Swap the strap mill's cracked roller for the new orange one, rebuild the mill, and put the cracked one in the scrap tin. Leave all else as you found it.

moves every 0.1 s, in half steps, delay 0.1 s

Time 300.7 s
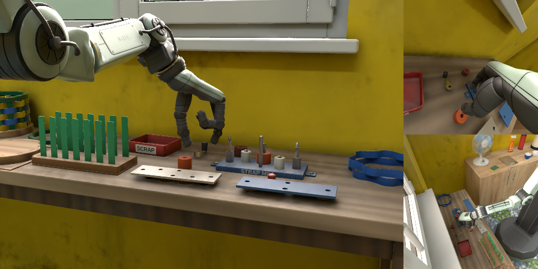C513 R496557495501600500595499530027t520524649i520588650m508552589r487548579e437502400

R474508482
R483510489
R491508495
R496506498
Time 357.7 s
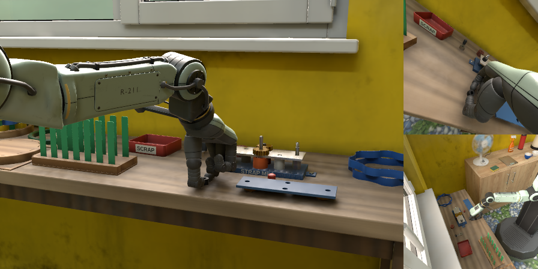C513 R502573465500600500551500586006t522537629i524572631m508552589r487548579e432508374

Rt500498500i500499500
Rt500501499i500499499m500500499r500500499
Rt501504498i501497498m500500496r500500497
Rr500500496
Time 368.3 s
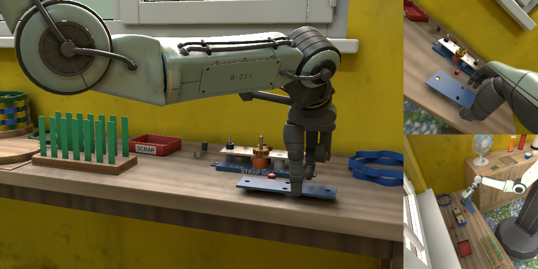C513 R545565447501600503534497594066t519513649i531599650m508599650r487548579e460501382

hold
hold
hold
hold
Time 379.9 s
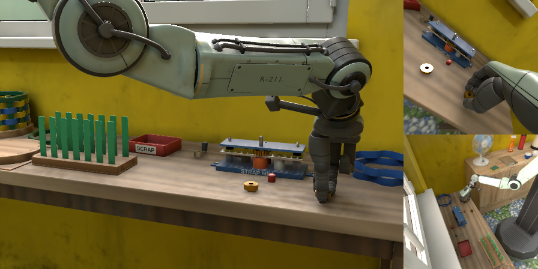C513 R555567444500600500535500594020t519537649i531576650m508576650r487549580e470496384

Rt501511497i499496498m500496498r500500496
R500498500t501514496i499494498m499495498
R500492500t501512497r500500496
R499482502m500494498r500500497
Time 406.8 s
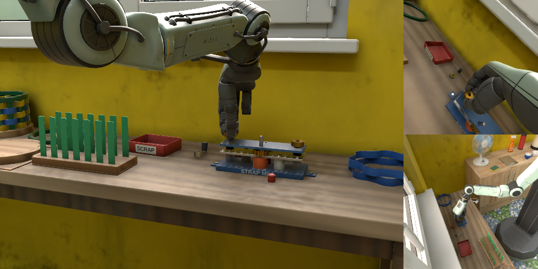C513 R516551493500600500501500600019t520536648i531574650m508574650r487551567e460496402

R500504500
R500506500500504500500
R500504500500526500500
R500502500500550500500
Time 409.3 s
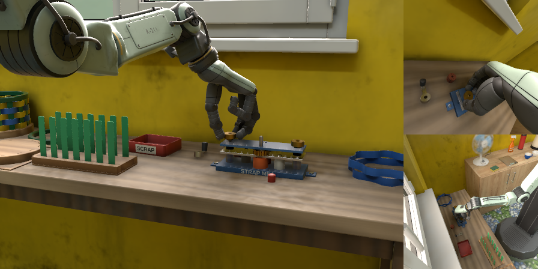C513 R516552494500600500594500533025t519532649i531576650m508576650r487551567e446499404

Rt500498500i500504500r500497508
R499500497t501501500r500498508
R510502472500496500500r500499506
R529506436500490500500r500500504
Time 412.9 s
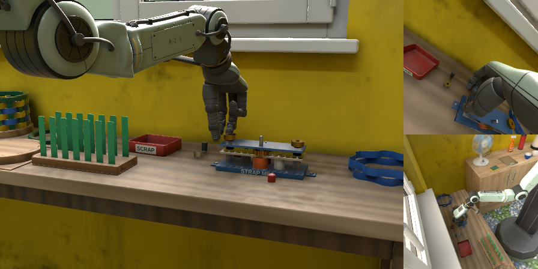C513 R507552498501600500541500591032t520530649i531581650m508581650r487548580e448501398

R550500440501488503500t498500500
R584500452501488503500
R594502477497488501500
R582504503497490501500m499490498
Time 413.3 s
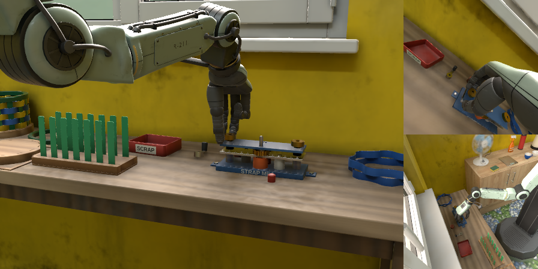C513 R517552489500600501531499595038t520531649i533590651m508585650r487548580e455499398

R542502531498490499500i498492499m500498500
R493498553499488497500i500498500
R443498552501486498500m500501500
R412498535500488500500i500501500
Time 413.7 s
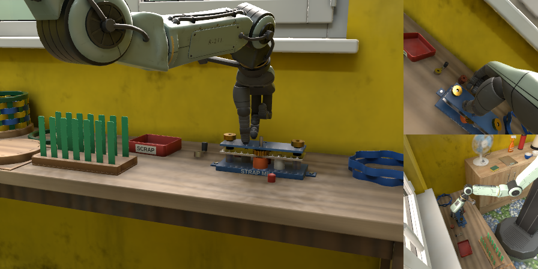C513 R523552497500600500522500598031t519530649i531581650m508581650r487548580e460495404

R410500502500488500500m500501500
R416500478502488501500t516509500
R462500460502488501500t510510499
R515502449499488502500t502502500
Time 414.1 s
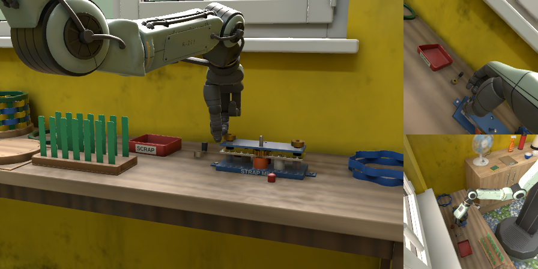C513 R506552495501600500512500599032t520530649i531582650m508582650r487548580e451500398

R565500458499488502500t499500500
R594500477499486502500t498499500
R595502505500488500500t498499500m499492498
R578502528498490499500m499490498
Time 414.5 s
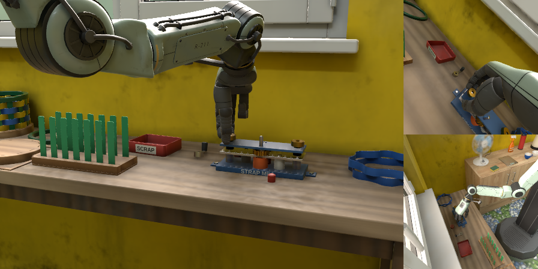C513 R519552490500600501501499600037t520531649i532590651m508585651r487548580e463495402

R529500543498490499500i499492499m500498500
R477496549500488500500i500498500
R429500532500486500500m500502500
R406500507501488498500i500501500m500501500
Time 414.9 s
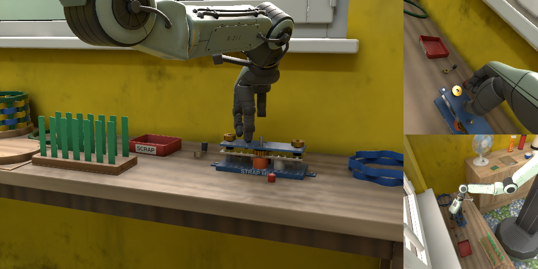C513 R522552499499600500492500600031t519530649i531581650m508581650r487548580e466490409

R414502475500488500500t504501500
R425502454501488503500t516509501
R475500453500488500500t510510500
R531502455499486502500t502502500
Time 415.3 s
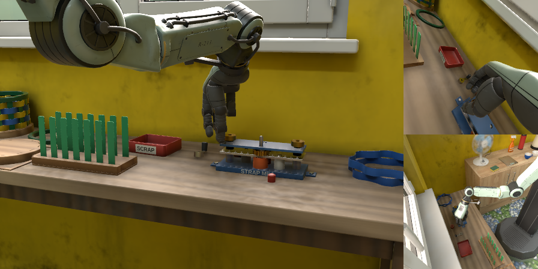C513 R505552492501600500482500598032t520530649i531581650m508582650r487548580e457498400

R569502476499488502500t499500500
R584500504499490502500t498499500
R584500522498492499500
R564502534498492499500m499490498
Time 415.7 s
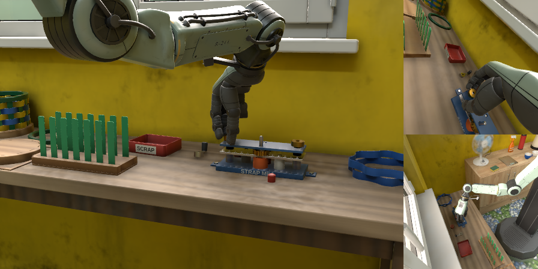C513 R518552491500600500472499596037t520531649i533589651m508586651r487548580e470489407

R541502542500492500500i498491499m500497499
R498498542500490500500m500500499
R452498536501488498500i500499500m500501500
R426498511501488498500i500501500
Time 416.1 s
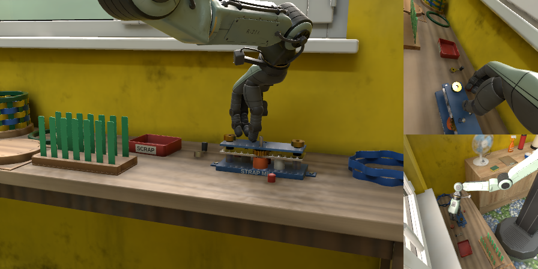C513 R523552499499600500465500594031t520531649i530581650m508581649r487548580e476481415

R421498483501488498500
R430502461500490500500
R442504442498490504500t515506500
R469504443499488502500t515512499
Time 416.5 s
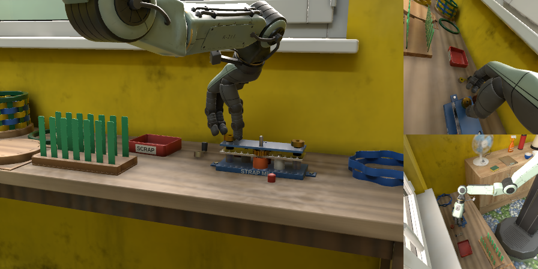C513 R509552494501600500457500590038t514525649i530582650m508582650r487548580e464492407

R523500460499486502500t503504500
R560502480499488502500t499500500
R565502505499492502500
R557500521500494500500
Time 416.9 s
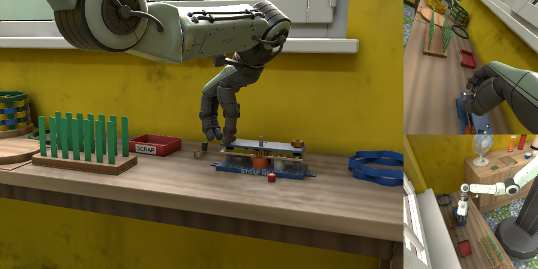C513 R513552487499600501448499585035t521531649i530582650m510588651r487548580e471488408

R555502524498496499500m498490498
R542500527499498497500t499500500m498487497
R516500533i497491499m499491498
R487502525i497488498m500499500
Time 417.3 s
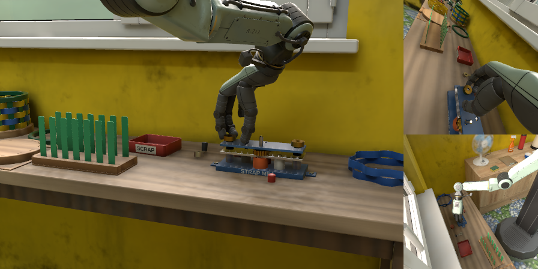C513 R522552494500600500444500583034t520531648i532588651m508580649r487548580e480477416

R468500501i499492498m501503501
R466498487i500499500
R479500489500500500500i501502500
Ri501502501
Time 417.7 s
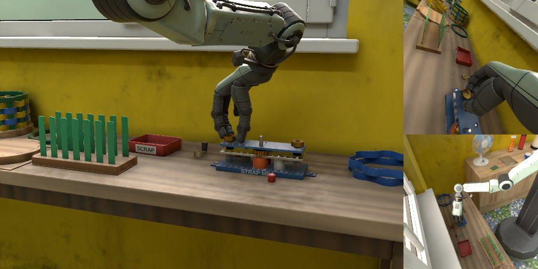C513 R516552494500600500445500584031t519531648i530580650m508581650r487548580e475483413

R501502503
R502502501i500501500
hold
hold
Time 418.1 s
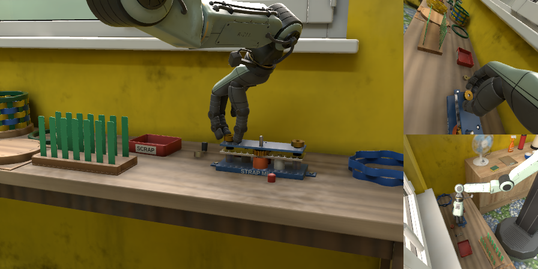C513 R516553494500600500445500583032t519531648i531581650m508582650r487548580e475483413

hold
R500500500t500501500i500499500m500498500
Rt500504500i500496500m500495500
Rm500495500
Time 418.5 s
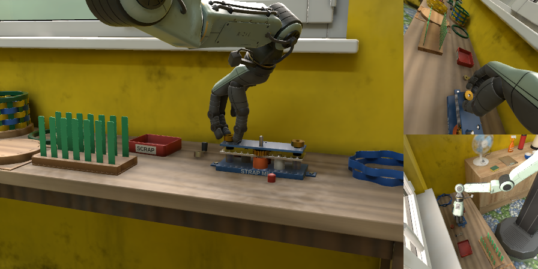C513 R516553494500600500445500583030t519531648i531581650m508580650r487548580e475483413

Rt500504500i500496500m500495500
Rt500499500i500496500m500495500
Ri500496500m500495500
Ri500496500m500500499
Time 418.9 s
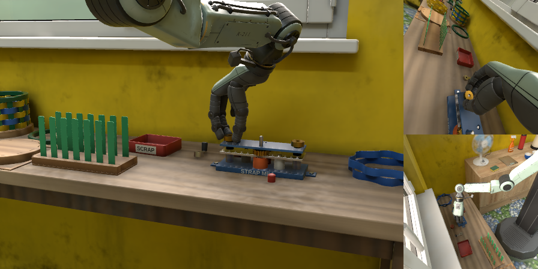C513 R516553494500600500445500583023t519533649i531576650m508575650r487548580e475483413

Ri500495500
Ri500495500m500501500
Rt501504500i500499500m500498500
Rt501511498i499497498m499495499r500501497
Rt501512497i499495498m499494498r500500496
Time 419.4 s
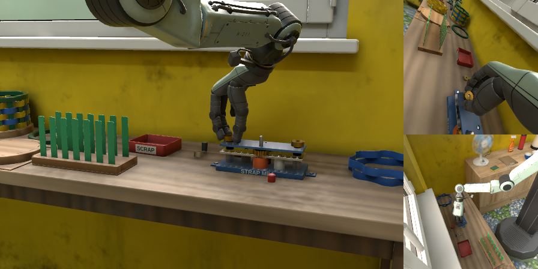C513 R516553494500600500445500583021t519533649i531573650m508574650r487548580e475483413

R500500500500502500500t501513496i499493497m499494497
R500500500500524500500t501515496i498492497m500493497r500500497
R500500500500550500500t501516496i498492497m500492497r500500497
R500498500500560500500t502517495i498492497r500500497
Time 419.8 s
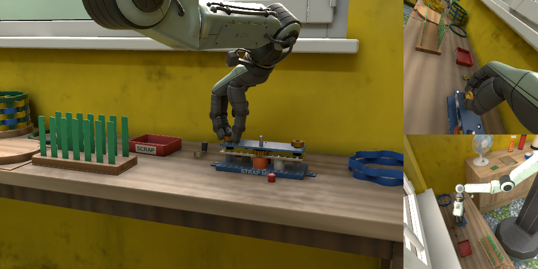C513 R516553494500600500456500590018t518535648i531572649m508573649r487549575e470488409

R500498500501562498500t504519494i498491497m500490496r500501497
R502498501501564498500t506516496i498492498m500491496r500501497
R502498501500564500500t508518495m499490496r500501497
R502498501500562500500t509520494i498490497m499488495r500501497
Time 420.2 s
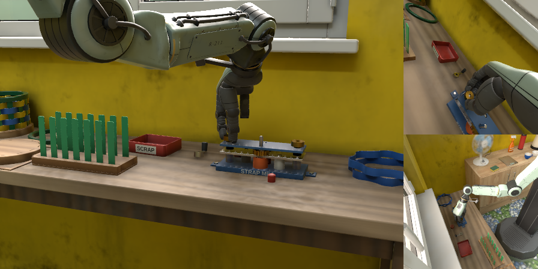C513 R515553494500600500503500600017t515536648i531571649m509574650r487549571e458497402

R502498501501560498500t509522493
R502500501501558498500t510522493r500501498
R503498499500556500500r500502499
R503498499498556499500
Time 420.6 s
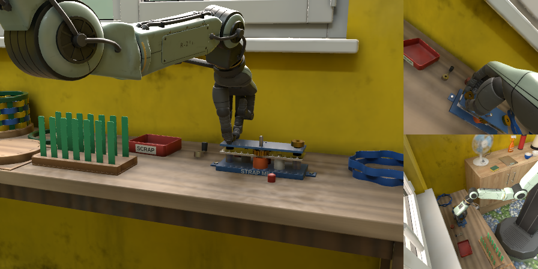C513 R515553494500600500546500589016t513537647i531569649m508574650r487551568e450500398

R504500500498558499500t513522494m499486494
R504498497500558500500
R504498497498560499500t515522493
R504500497498546499500
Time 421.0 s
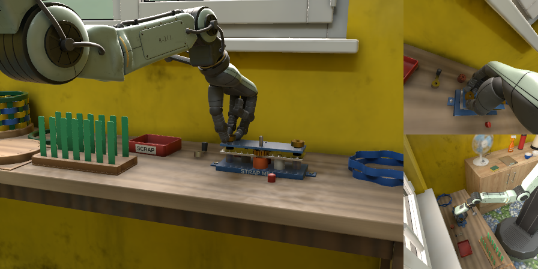C513 R515553494499600501578500562016t512537647i531569649m508575650r487552568e447501401

R505498496498524499500t518522493m499485493
Rt509522493i498494497
Rt505521493
hold
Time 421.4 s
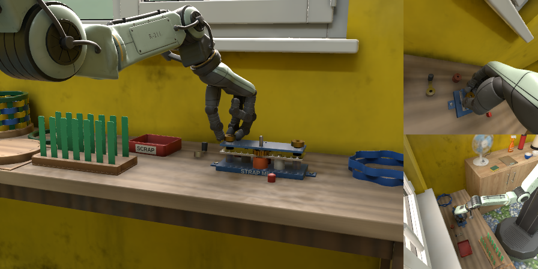C513 R515553495500600501587499550015t522537648i531568649m509575650r487552568e446500402

R504500493t502511497i499497499m499492497
Rt500501500i500499500m499500500
Rt500499500i500500501m500501500
Ri500500499
Rt500500499i500500499m500501499
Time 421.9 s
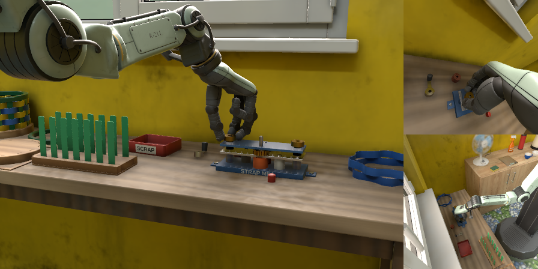C513 R516552494500600501587499549019t523535648i531570650m508576650r487552568e446500402

Rm500502500
Rt499497500i500504500m500505500r500500501
Rt498493500i500512500m500507500r500498505
Rt497493501i500514501m500505500r500499506
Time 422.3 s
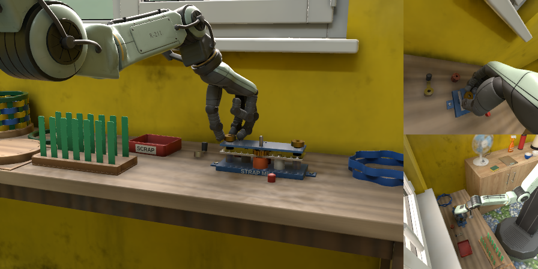C513 R516552494500600500587500549025t522532648i531573649m508580650r487552568e446500402

Rt498497501i499508501r500499506
Rt499501501r500499506
Rt499502500r500498505
Ri500499500r500498504
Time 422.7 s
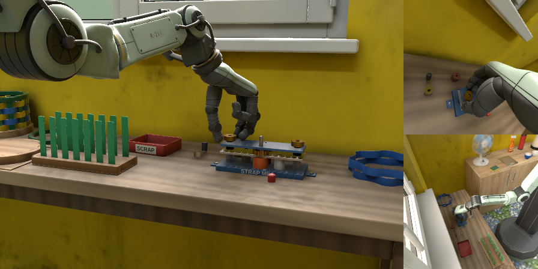C513 R516553494500600500587500549036t520528649i531584650m508583650r487550577e446500402

hold
hold
R500482500
R495468504500502500500
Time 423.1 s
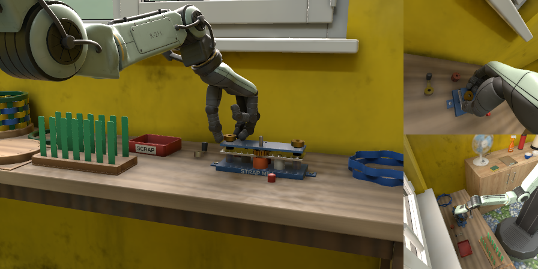C513 R516551494500600500587500549035t519529649i531583650m508583650r487548580e446500402

R473474529500512500500
R451492553500524500500
R439512568500534500500
R440528566500540500500
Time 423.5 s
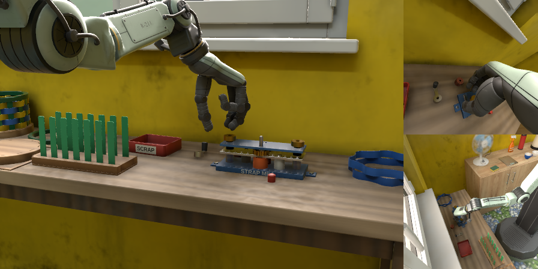C513 R507549503500600500594500534035t519529649i531583650m508583650r487548580e444497411

R453540550500540500500
R469544533500538500500
R482538517500540500500
R493530510500542500500
